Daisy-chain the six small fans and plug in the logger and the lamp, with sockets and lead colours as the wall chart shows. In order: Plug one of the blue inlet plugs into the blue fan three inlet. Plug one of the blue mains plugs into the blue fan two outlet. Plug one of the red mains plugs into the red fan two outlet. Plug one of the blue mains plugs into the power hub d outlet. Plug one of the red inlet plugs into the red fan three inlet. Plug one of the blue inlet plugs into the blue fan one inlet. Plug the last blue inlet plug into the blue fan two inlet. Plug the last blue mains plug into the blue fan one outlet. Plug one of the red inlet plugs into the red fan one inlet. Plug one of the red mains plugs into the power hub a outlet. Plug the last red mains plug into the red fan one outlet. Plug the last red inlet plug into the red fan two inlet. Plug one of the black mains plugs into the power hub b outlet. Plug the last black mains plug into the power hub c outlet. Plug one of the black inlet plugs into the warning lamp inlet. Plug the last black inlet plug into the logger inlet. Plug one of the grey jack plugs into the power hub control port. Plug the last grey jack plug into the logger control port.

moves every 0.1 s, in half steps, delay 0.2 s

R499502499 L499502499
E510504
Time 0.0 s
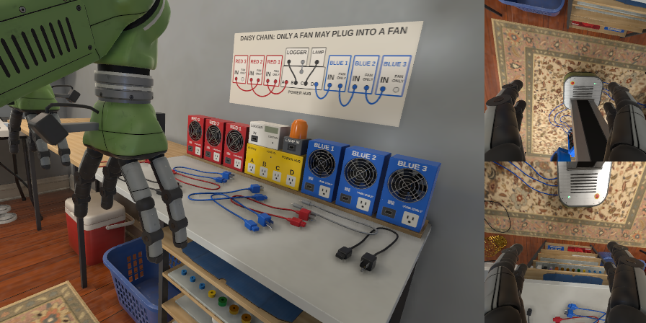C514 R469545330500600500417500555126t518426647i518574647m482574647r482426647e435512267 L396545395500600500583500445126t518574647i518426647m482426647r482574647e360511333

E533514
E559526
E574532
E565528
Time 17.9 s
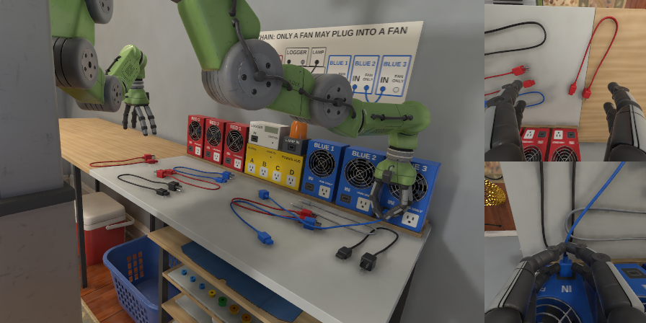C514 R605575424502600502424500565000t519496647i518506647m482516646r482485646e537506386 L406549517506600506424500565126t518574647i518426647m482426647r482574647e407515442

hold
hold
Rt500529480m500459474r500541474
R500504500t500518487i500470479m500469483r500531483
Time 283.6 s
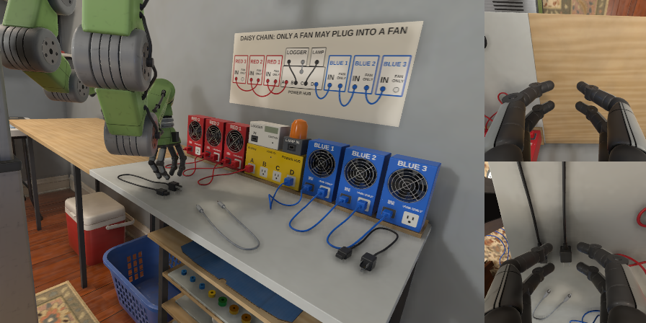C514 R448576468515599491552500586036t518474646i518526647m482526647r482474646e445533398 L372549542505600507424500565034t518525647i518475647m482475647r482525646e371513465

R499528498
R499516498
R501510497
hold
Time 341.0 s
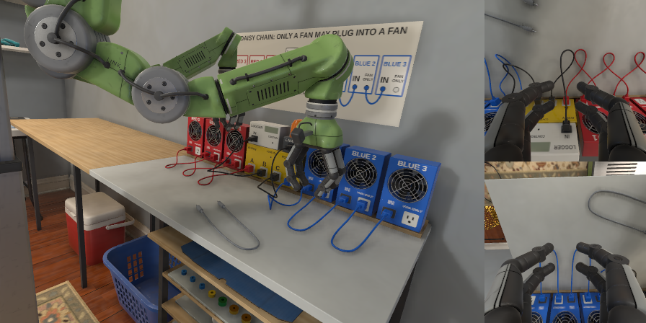C514 R543549393505600507425499566034t519475646i518525646m482525646r482475646e465509382 L491533484506600506428500569034t518525647i518475646m482475647r482525646e420505460

B502480500
B503466501
B504456501
B505451500
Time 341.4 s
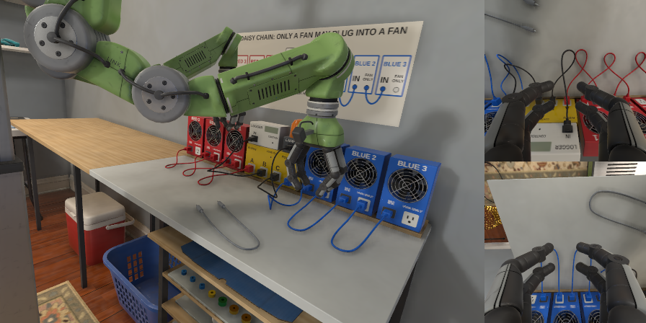C514 R545548391506600507425500566034t519475646i518525646m482525646r482475646e471509378 L493533482507600506428501569034t518525647i518475646m482475647r482525646e426505456

B505452500
B504460500
B502471501
B501486500
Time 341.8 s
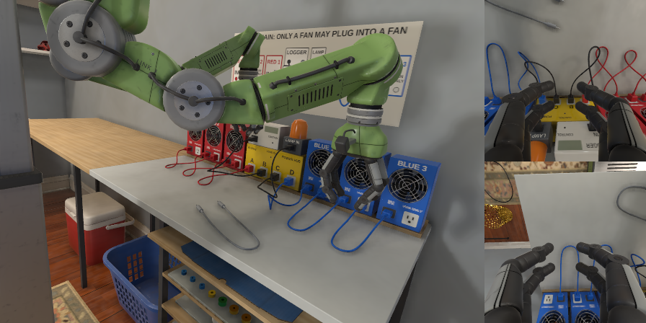C514 R564550378505600508425499566034t519475646i518525646m482525646r482475646e486509367 L512533469505600507428499569034t518525647i518475646m482475647r482525646e441505445

hold
hold
hold
hold
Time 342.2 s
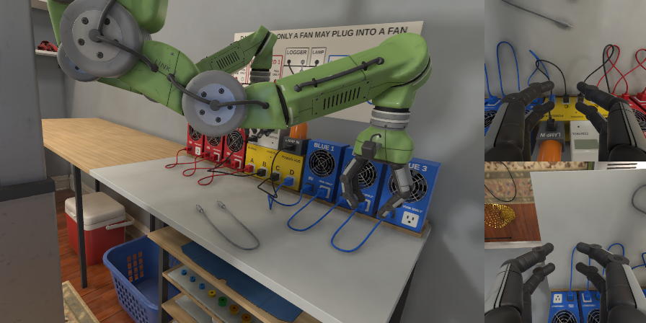C514 R566549376505600507425499566034t519475646i518525646m482525646r482475646e489509365 L514533467506600506428500569034t518525647i518475646m482475647r482525646e443506443

hold
hold
hold
hold
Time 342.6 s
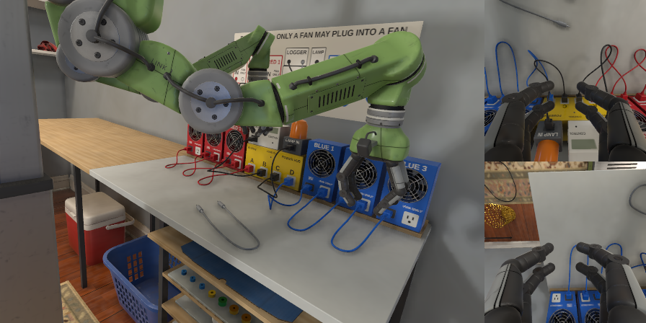C514 R567549376505600507425499566034t519475646i518525646m482525646r482475646e489509365 L515533467506600506428500569034t518525647i518475646m482475647r482525646e444505443

hold
hold
Lt500501501i500499501m500499501r500501501
Lt500511503i500489503m500489503r500511503
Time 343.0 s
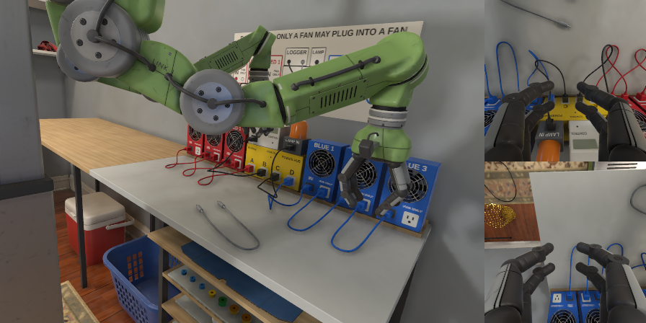C514 R566549376506600507425499566034t519475646i518525646m482525646r482475646e489509365 L514533467506600506428500569034t518525647i518475646m482475647r482525646e444505443

Lt500525504i500472504m500472504r500528504
Lt500540501i500459501m500459501r500539501
Lt500536498i500462497m500462497r500538497
Lm500475495
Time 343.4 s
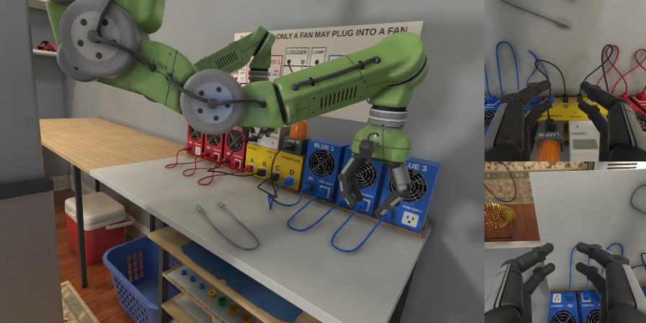C514 R567549375505600507425499566034t519475646i518525646m482525646r482475646e489509365 L515533466506600506428500569068t518542651i518458651m482458651r482542651e444505443

Lt500513497i500489497
hold
Lr500502499
L495504496500498500500t501494500i500504500m500504500r500496500
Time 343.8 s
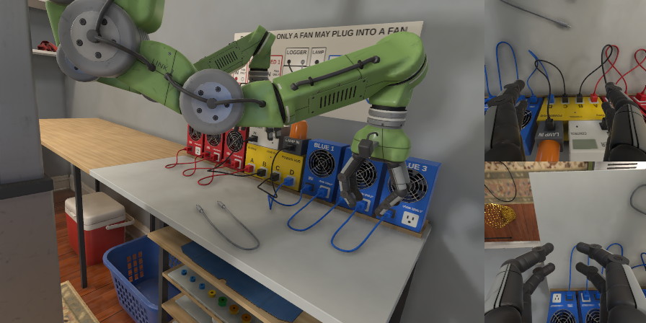C514 R567549376505600507425499566034t519475646i518525646m482525646r482475646e489509365 L515533467506600506428500569126t518574647i518427647m482427647r482572647e444505443

L489508490500496500500t501488500i500510500m500510500r500490500
L483514480500488500500t500488499i500511500m500512500r500488500
L472522465498478501500t500491499i500510499m500511500r500489499
L462532448498464501500t500493499i500510499m500511499r500490499
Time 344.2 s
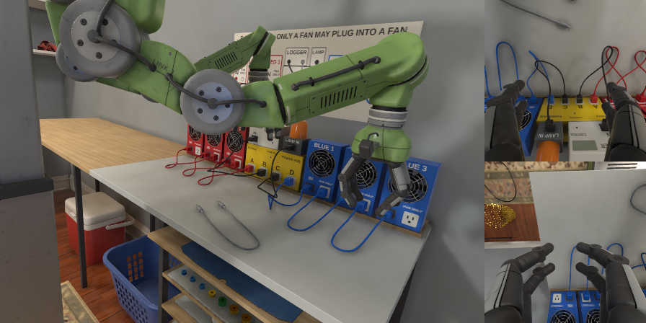C514 R567549376505600507425499566034t519475646i518525646m482525646r482475646e489509365 L514534465505600506426500568117t519567647i518433647m482433647r482566647e442506441

L452542433497448502500t500494500i500511500m500511500r500489500
L447548427497436502500t500494500i500512500m500512500r500488500
L446554425494428501500t500494500i500512499m500513498r500487498
L450562430494424501500t500492500i500512495m500512494r500488493
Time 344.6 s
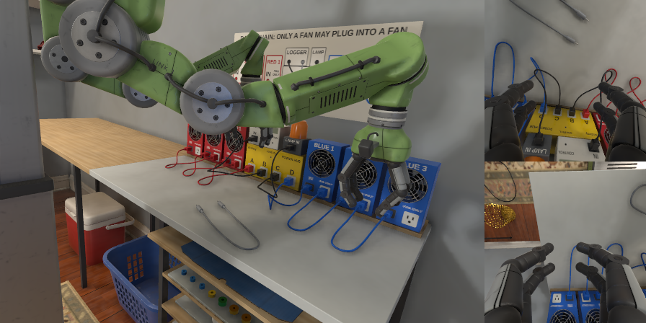C514 R567549376505600507425499566034t519475646i518525646m482525646r482475646e489509365 L506541454503600506410500543095t519557647i518446647m482447646r482553646e433511435

L459574440494422501500t500492500i500512489m500513488r500487487e461538482
L469588453493424500500t500491499i500513485m500512486r500488486
Re503496501 L483602468493428500500t500491496i500511489m500511490r500489491e473546493
L492602484495436499500t500491492i500511494m500511495r500490496
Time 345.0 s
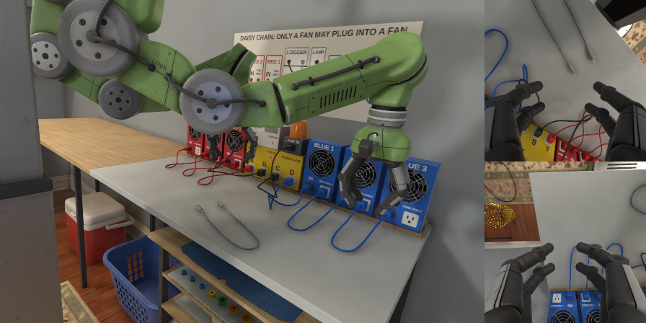C514 R567549375505600507425499566034t519475646i518525646m482525646r482475646e489510365 L496554440500600504400500491070t519548647i518462639m482464638r482536637e424522431

L499594494496452498500t500490488i500510498m500510498r500490499
L500574500498468497500t500488488i500506499m500506499r500494499
L501550502t500490492i500505500m500505500r500495500
L499528503t500492496i500503500r500498500
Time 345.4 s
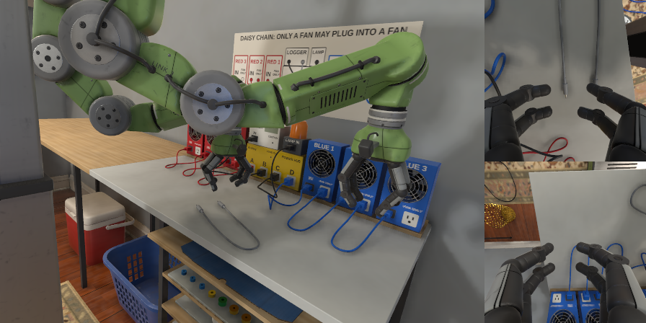C514 R567549376505600507425499566034t519475646i518525646m482525646r482475646e489510365 L495573437499600500412499453044t518535637i518475631m482476631r482524631e420530430

L498514501t500493499
L497508499t500497499m500501499r500499499
Lt500495498i500506497m500506497r500493497
L498502501t500497500i500501500m500500499r500499500
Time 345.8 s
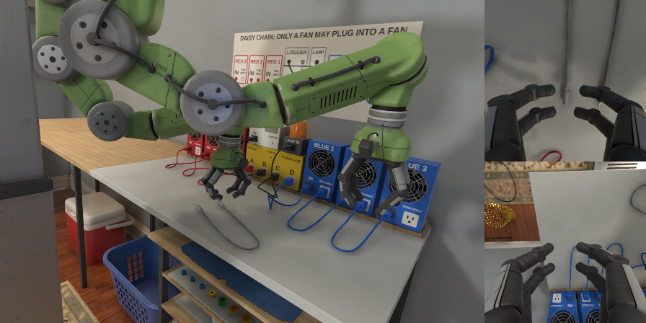C514 R567549376505600507425499566034t519475646i518525646m482525646r482475646e489510365 L496579437500600500414500449030t518524631i518479631m482479631r482521631e420531430

Lt500497500i500504499m500503499r500496499
Lt500499501i500498502m500497502r500503502
Li500498501r500503501
Lr500503501
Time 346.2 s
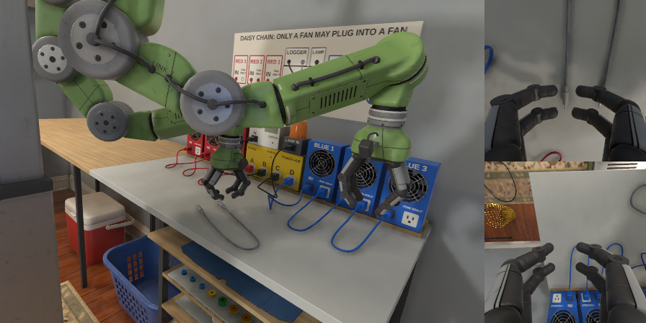C514 R567549376505600507425499566034t519475646i518525646m482525646r482475646e489510365 L496579437500600500414500449023t518521630i518482630m482482629r482517630e420531430

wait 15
L499502498
hold
hold
hold
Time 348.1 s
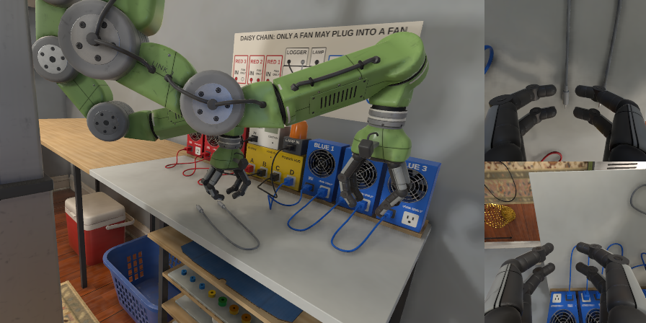C514 R567549376505600507425499566034t519475646i518525646m482525646r482475646e489510365 L496579437500600500414500449025t518521631i518480631m482480631r482520631e420531430

L500510496
L501522490
L501536490
L499544491
L498538497
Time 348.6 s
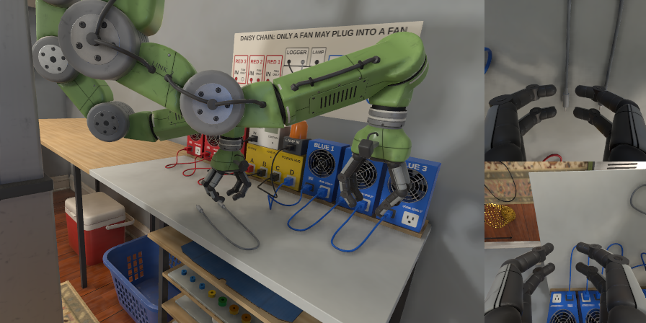C514 R567549376505600507425499566034t519475646i518525646m482525646r482475646e489510365 L496581436500600500414500449025t518521631i518480631m482480631r482520631e420532430

L497528499
L498518501
L497510499
L497506499
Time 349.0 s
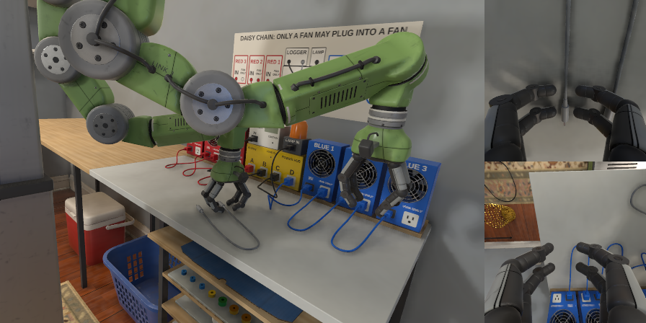C514 R567549376505600507425499566034t519475646i518525646m482525646r482475646e489510365 L496588435500600500414500449025t518521631i518480631m482480631r482520631e419533430

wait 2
Lt500494500i500505500m500505500r500495500
hold
Li500505500m500505500
Lt500497500i500505500m500505500r500495500
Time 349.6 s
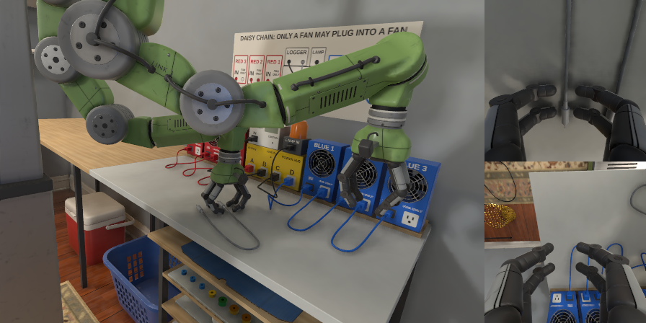C514 R567549376505600507425499566034t519475646i518525646m482525646r482475646e489510365 L496588435500600500414500449020t518518630i518482630m482482630r482518630e419533430

Li500505500m500505500
Lt500498500r500496500
Lt500497501i500504501m500504501r500496501
Li500504500m500499500r500501500
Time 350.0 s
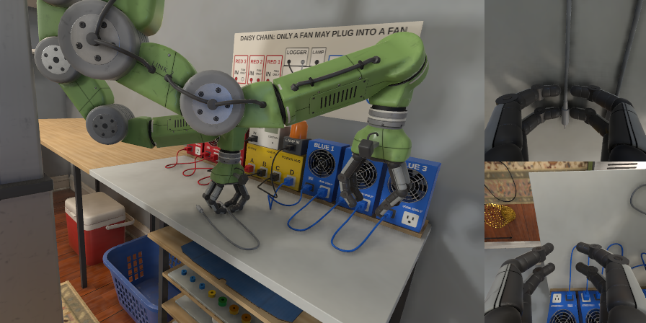C514 R567549376505600507425499566034t519475646i518525646m482525646r482475646e489510365 L497588435500600500414500449010t518514630i518488630m482487630r482513630e419533430

Lt500496500i500505500r500501500
Lt500496500i500505500
Lt500496500i500505500
Lt500496500i500505500
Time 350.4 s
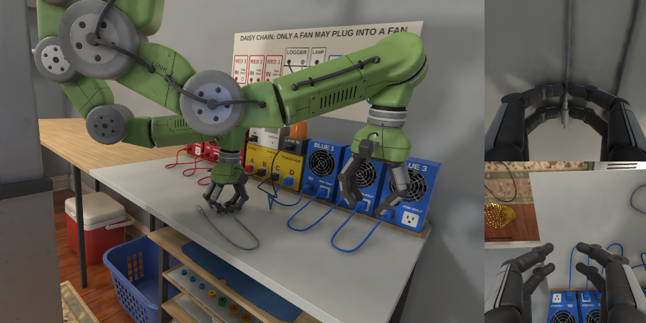C514 R567549376505600507425499566034t519475646i518525646m482525646r482475646e489510365 L497588435500600500414500449002t518510631i518492631m482487630r482513630e419533430

Lt500500499i500502499m500501500r500499500
Lt500498498i500505497m500504498r500496498
Lt500497497i500506496m500506497r500494497
Lm500505498r500495498
hold
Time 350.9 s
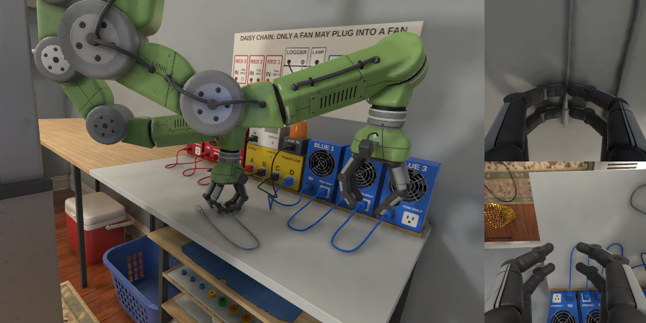C514 R567549376505600507425499566034t519475646i518525646m482525646r482475646e489510365 L497588435500600500414500449001t518510630i518493631m482488630r482513630e419533430

hold
hold
L495496499500504500500t500495498i500508496m500507497r500494497
L495484499500508500500t500490494i500516490m500514492r500486492
L497466502500516500500t500484489i500523482m500522485r500478485
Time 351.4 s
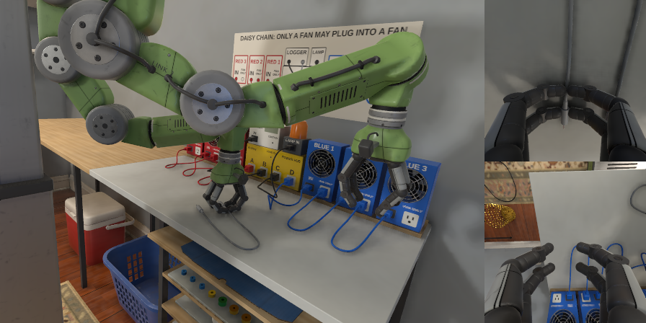C514 R567549376505600507425499566034t519475646i518525646m482525646r482475646e489510365 L496588435500600500413500450000t518509630i518493630m482488630r482512630e419533430

L495454508500526500500t500483488i500525480m500524483r500476483
L491446517500542500500
L488444523501558502500t500483488i500525480
L488448531501568502500
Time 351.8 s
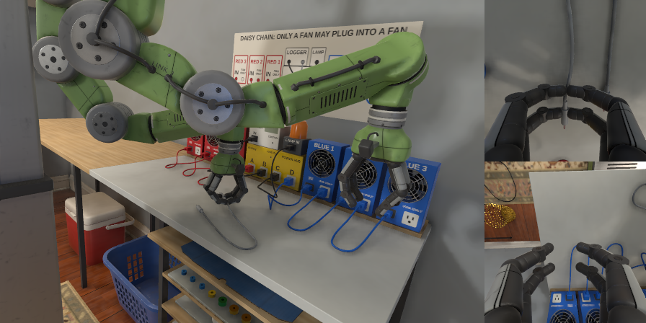C514 R567549376505600507425499566034t519475646i518525646m482525646r482475646e489510365 L495579437501600500406500467000t519508630i518494630m482490629r482510629e419531430

L489454537501572502500
L495458545501574502500
L503462555500572500500
L516468570500568500500
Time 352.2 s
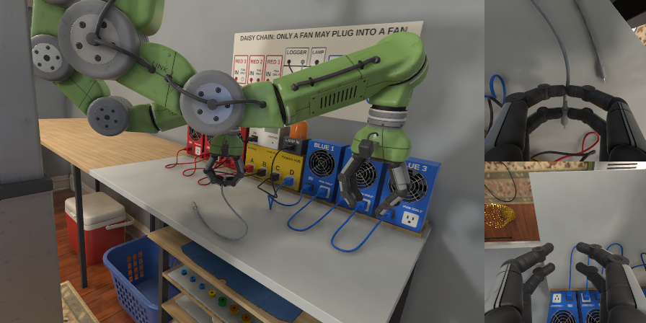C514 R567549376505600507425499566034t519475646i518525646m482525646r482475646e489510365 L494569444500600500401500516000t519508630i518494630m482490629r482510629e420526432

L528476581501564502500m500524483
L543482586503550501500t500483487i500526479r500476483
L551490584502534499500
L559496581502520499500
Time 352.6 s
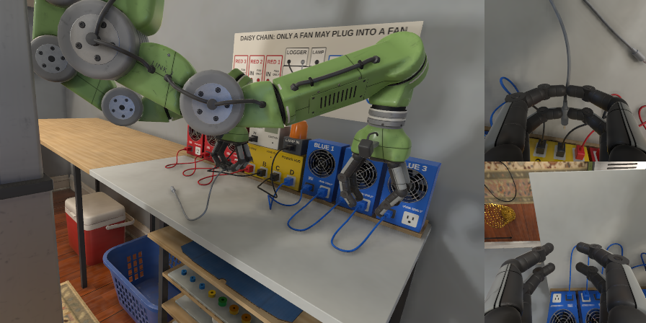C514 R567549376505600507425499566034t519475646i518525646m482525646r482475646e489510365 L499563460500600500418500557000t518508630i518494630m482490629r482510629e428520438

L561502578
L562504575
L560504571501502497500
L550504559
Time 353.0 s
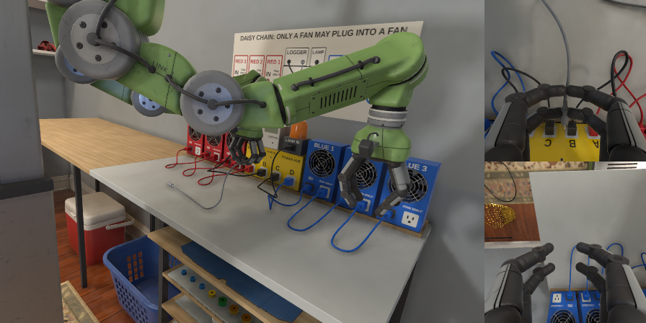C514 R567549376505600507425499566034t519475646i518525646m482525646r482475646e489510365 L512563476499600500423499564000t518508630i518494630m482490629r482510629e442513447

L537504545
L525504529
L516502518
L508502509
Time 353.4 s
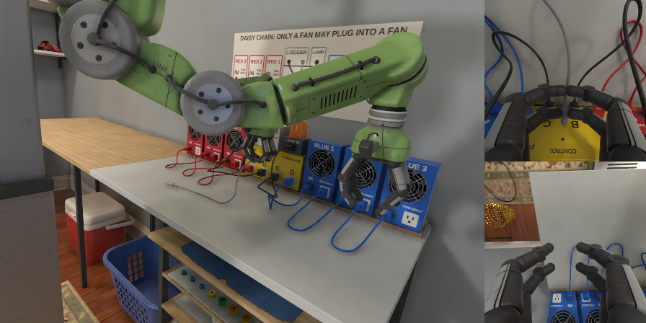C514 R567549376505600507425499566034t519475646i518525646m482525646r482475646e489510365 L521563486499600499424500565000t518508630i518494630m482490629r482510629e451507454

L501502506502502499500
hold
hold
hold
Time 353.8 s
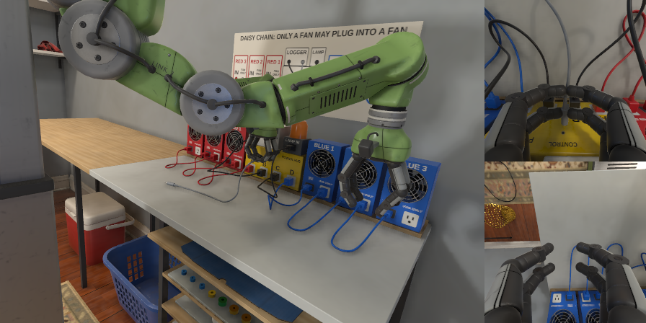C514 R567549376505600507425499566034t519475646i518525646m482525646r482475646e489510365 L522563488500600500425500566000t518508630i518494630m482490629r482510629e452506455

L503500501497498499500
L508500502497498502500
L508500505
L506502506
L501502506
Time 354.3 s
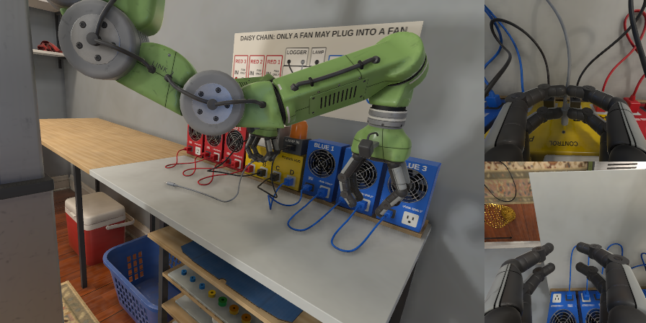C514 R567549376505600507425499566034t519475646i518525646m482525646r482475646e489510365 L523563488499600499424500565000t518508630i518494630m482490629r482510629e454504456

L503500505
L503500505
L503500505
L501500506
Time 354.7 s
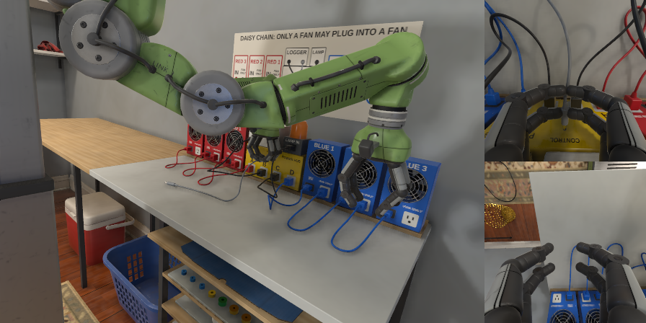C514 R567549376505600507425499566034t519475646i518525646m482525646r482475646e489510365 L524563490499600499424500565000t518508630i518494630m482490629r482510629e455503457

L502500503
hold
L499500503
L499500503
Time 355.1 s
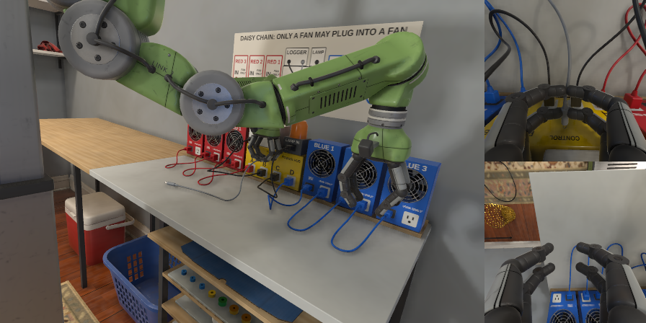C514 R567549376505600507425499566034t519475646i518525646m482525646r482475646e489510365 L525563490499600499424500565000t518508630i518494630m482490629r482510629e456502457

hold
hold
L502500503
L505500509
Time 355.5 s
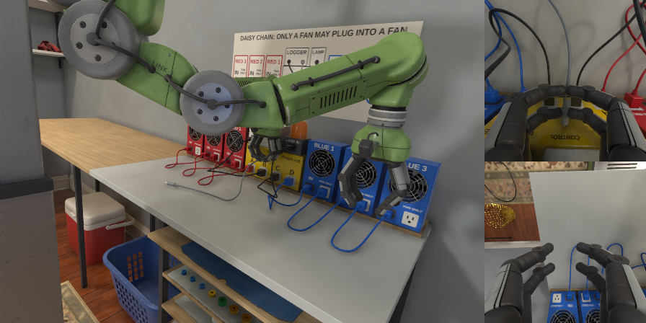C514 R567549376505600507425499566034t519475646i518525646m482525646r482475646e489510365 L525563491499600499424500565000t518508630i518494630m482490629r482510629e456502458

L506500510
L507500512
L511500514
L511500514
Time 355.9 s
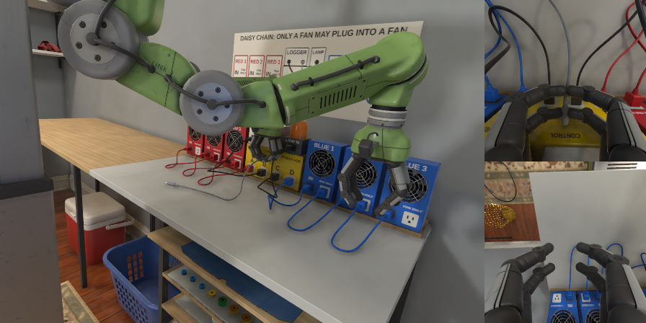C514 R566549375505600507425499566034t519475646i518525646m482525646r482475646e489510365 L526563491499600498424500565000t518508630i518494630m482490629r482510629e458500459

L507500512
hold
hold
hold
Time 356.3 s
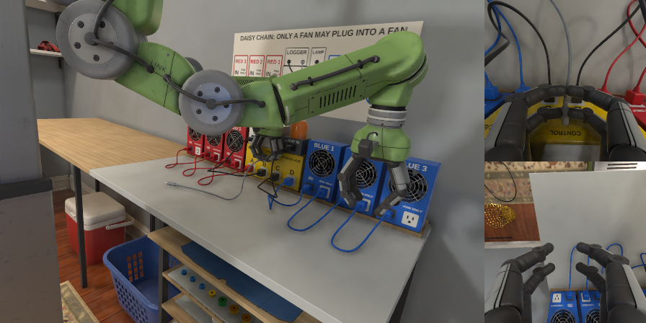C514 R566549375506600507425499566034t519475646i518525646m482525646r482475646e489510365 L527563492499600498424500565000t518508630i518494630m482490629r482510629e459499459

L501500506
L498498501
L497500499
L496500498
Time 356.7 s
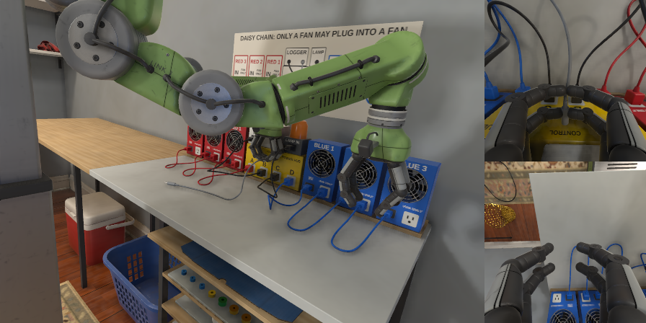C514 R566549375505600507425499566034t519475646i518525646m482525646r482475646e489510365 L527563492499600499424500565000t518508630i518494630m482490629r482510629e458500459

hold
hold
hold
Rt500493502i500507502m500507502r500493502
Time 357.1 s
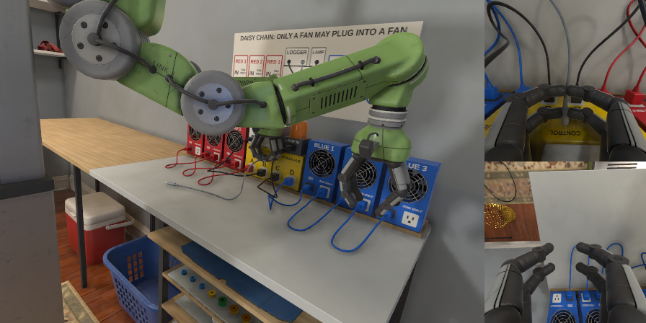C514 R567549376505600507425499566034t519475646i518525646m482525646r482475646e489510365 L527563492499600499424500565000t518508630i518494630m482490629r482510629e457500459

Rt500480504i500523504m500523504r500478504
Rt500464503i500536503m500539502r500462502
Rt500461499i500539499m500541498r500459498
Rt500471496i500529496m500529496r500471496
Rt500485496
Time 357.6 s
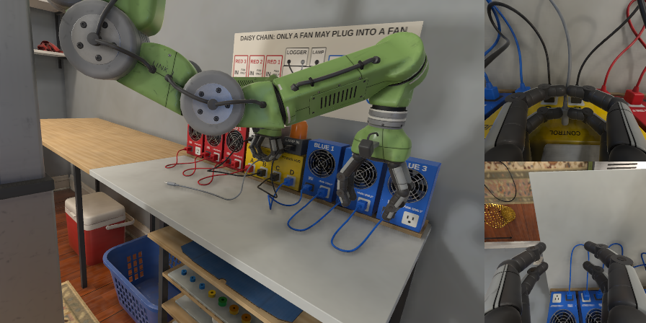C514 R567549376505600507425499566087t519448651i518551651m482552651r482448651e489510365 L527563492499600499424500565000t518508630i518494630m482490629r482510629e458500459

Rt500494498i500507498
hold
hold
Rt500510500i500495500m500496500r500504500 Lt500484488i500524481m500522485r500477485
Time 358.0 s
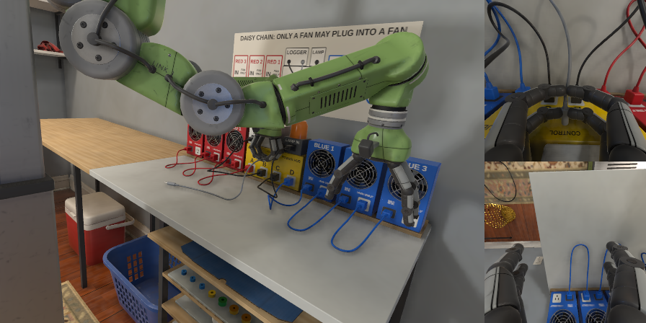C514 R567549376505600507425499566126t519426647i518573647m482573647r482427647e489510365 L526563492499600499424500565000t518508630i518494630m482490629r482510629e458500459

Rt500513500i500489500m500490500r500510500 L497500499t500492493i500513490m500513492r500487492
Rt500512500i500488500m500489500r500511500 Lt500505498i500496498m500499499r500501499
Rt500508500i500489500m500490500r500511500 L498502501t500511500i500487500m500491501r500508501
Rt500506500i500489500m500490500r500511500 Lt500511501i500485501m500491501r500509501
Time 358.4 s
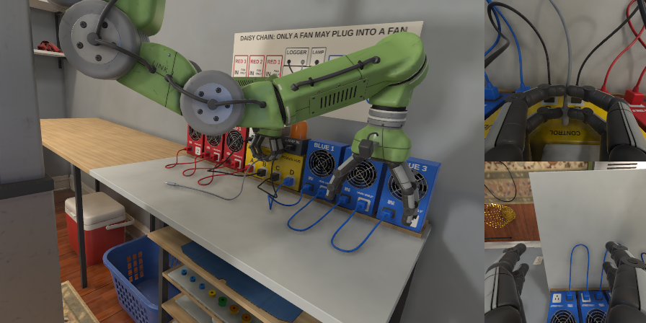C514 R567549376505600507425499566113t519437647i518566647m482566647r482434647e489510365 L527563492499600499424500565000t518509630i518494630m482490629r482511629e458500459

Ri500489500m500490500r500511500 Lm500491502r500509502
Rt500504500i500489500m500490500r500511500 L498500501i500495501m500496501r500504501
Rt500506500i500489499m500490500r500511500 Lt501500500i500499500m500499500r500501500
Rt500507499i500489494m500489497r500511495 Lt500499500i500501500m500501500r500499500
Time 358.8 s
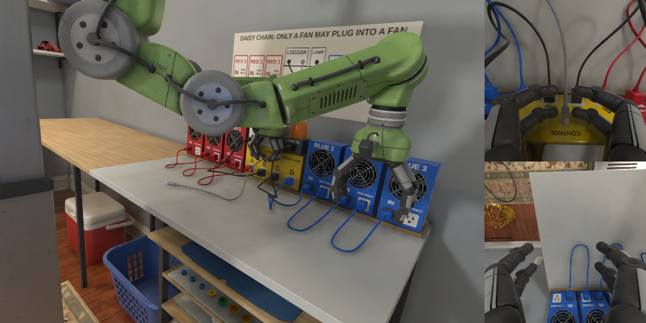C514 R567549375505600507425499566093t519444647i518553647m482554647r482447647e489510365 L527563492499600499424500565023t518520631i518480631m482480631r482520631e458500459

Rt500508500i500488490m500489494r500511491
Rt500508499i500487485m500488488r500512485 Lr500499500
Rt500508495i500489489m500488486r500511488
Rt500508492i500490493m500489489r500511492
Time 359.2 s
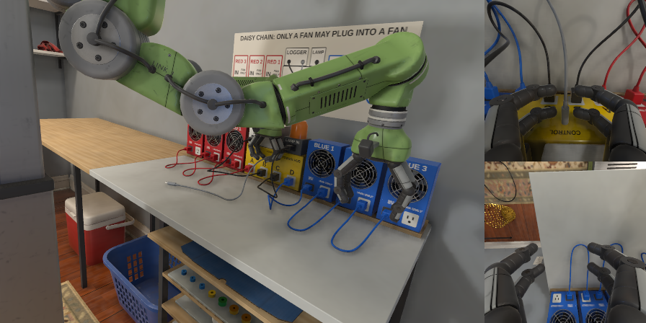C514 R567549376505600507425499566069t519452647i518538640m482540643r482462641e489510365 L527563492499600499424500565022t518519631i518481631m482481631r482520631e458500459

Rt500509489i500490498m500490494r500510497 L497500499
Rt500512488i500494499m500491498r500506499 L494490494
Rt500511492i500495500m500495500r500505500 L488476488
R491500508500498500500t500508496i500497500m500495500r500504500 L476458475
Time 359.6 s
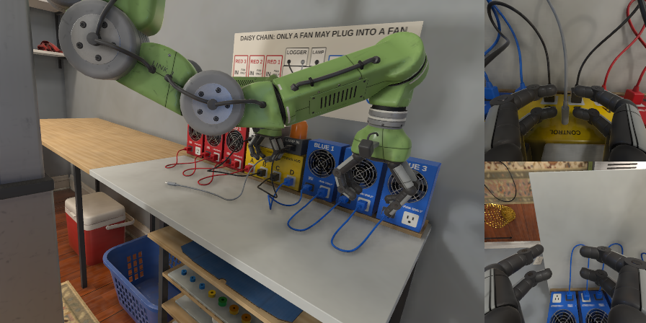C514 R567549376505600507425499566045t519464637i518525631m482527631r482474631e489510365 L527563492499600499424500565022t518519631i518481631m482481631r482519631e457500459

R485502521500494500500t500506499 L462446460
R475502541500488500500t500505500 L444446438
R467502562500482500500m500499500 L428454420
R460504585500476500500t500504499i500496499m500497499r500504499e492500507 L414466412e427512448
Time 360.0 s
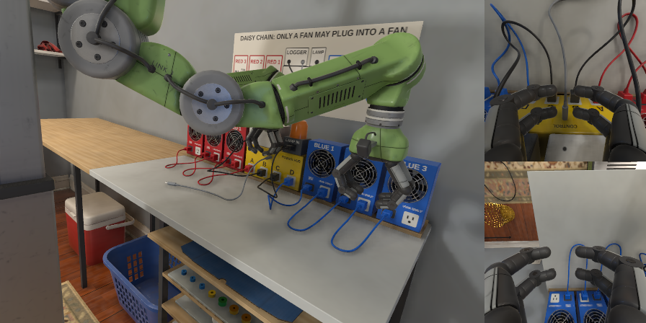C514 R565549378505600507423499563030t519475631i518521631m482521630r482479631e488510366 L521554486500600499424500565022t518519631i518481631m482481631r482519631e450505453

R459504602500468500500t500502500i500499500m500499500r500501500 L406474419
R456506609498464501500t500502499i500497499m500497499r500503499 L395482449
R451508609498460501500t500501500i500501500m500501500r500498500 L385490488
R445504606500458500500 L389492532
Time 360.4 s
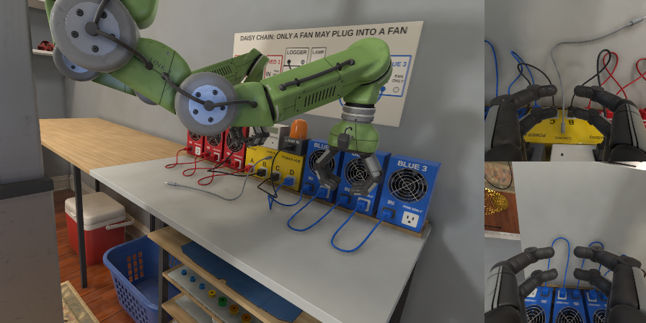C514 R558550396503600507412500548024t519479631i518519630m482519630r482481630e485511369 L504546469501600500424501565022t518519631i518481631m482481631r482519631e432509442

R437502604500456500500i500502501m500502501 L395498566499500503500
R429502599500456500500 L406502587501500502500
R425502592500454500500 L414504597503500501500
R418502585500454500500 L417502602
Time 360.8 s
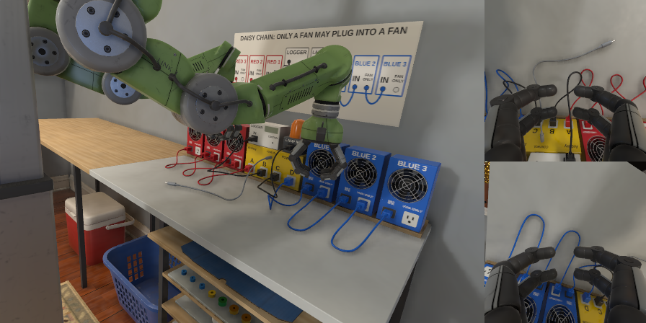C514 R546550418501600506402500520024t519480630i518520630m482520630r482479630e484510373 L482544477501600499424501565022t518519631i518481631m482481631r482519631e418509442

R413502581498452501500 L415504598503500501500
R406504573499452503500 L409506593504500500500
R401506564499452503500 L402508585504500500500
R395510554500452500500 L394510576504500500500
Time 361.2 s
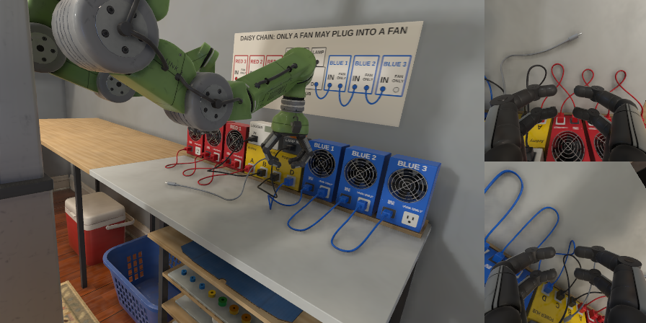C514 R529550435500600504401500487025t519480630i518520631m482520631r482479630e481510376 L465544497502600500424501565022t518519631i518481631m482481631r482519631e412508445

R391512547500450500500 L388514566504500500500
R388516539500450500500 L383518554504500500500
R388518535500452500500 L380520545504500500500
R388520535500452500500 L375520533504500500500
